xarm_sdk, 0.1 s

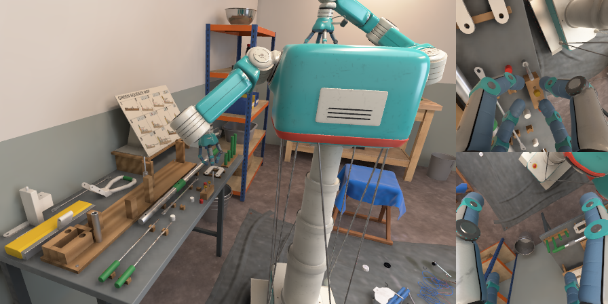R 290 23 579, 0 0 -100, 0 100 0, 126, tips 0 -73 123, 72 0 123, 0 72 123, -72 0 123. L 103 444 121, -10 -19 -98, 30 -94 16, 28, tips 0 20 123, 21 0 123, 0 -21 123, -21 0 123. Base. Camera -920 296 584, 93 7 -37, 9 -99 4
right.set_servo_cartesian([289.9, 23.0, 579.3, 180.0, -0.1, -180.0])
right.set_gripper_position(850)
right.move_thumb(0.0, -72.6, 123.2)
right.move_index(72.5, 0.0, 123.2)
right.move_middle(0.0, 72.4, 123.3)
right.move_ring(-72.4, 0.0, 123.3)
left.set_servo_cartesian([103.4, 443.8, 121.4, 170.8, 8.7, 16.2])
left.set_gripper_position(187)
left.move_thumb(0.0, 20.4, 123.0)
left.move_index(20.7, 0.0, 123.4)
left.move_middle(0.0, -20.8, 123.1)
left.move_ring(-20.8, 0.0, 122.9)
base.move(0.0, 0.0, 0.0)

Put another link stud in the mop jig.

right.set_servo_cartesian([289.9, 23.1, 579.3, 180.0, -0.1, -180.0])
right.move_index(72.3, 0.0, 123.3)
right.move_middle(0.0, 72.3, 123.3)
right.move_ring(-72.3, 0.0, 123.3)
left.set_servo_cartesian([101.5, 443.7, 110.5, 170.8, 8.6, 16.2])
left.set_gripper_position(186)
left.move_thumb(0.0, 20.1, 123.0)
left.move_index(20.8, 0.0, 123.4)
left.move_middle(0.0, -21.2, 123.2)
left.move_ring(-21.5, 0.0, 123.5)
base.move(0.1, 0.0, 0.0)
